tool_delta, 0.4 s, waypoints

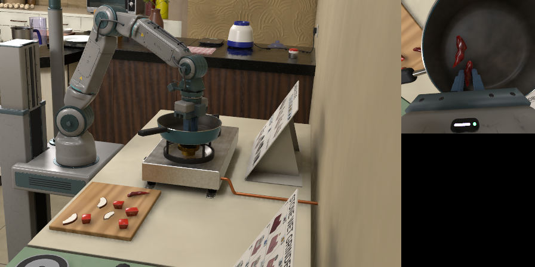R -8 551 1574, 0 100 0, 62 0 78, 19. Base. Camera 719, 1 32 95, 100 -4 0

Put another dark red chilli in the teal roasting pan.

R500500500500500500515 B500500500
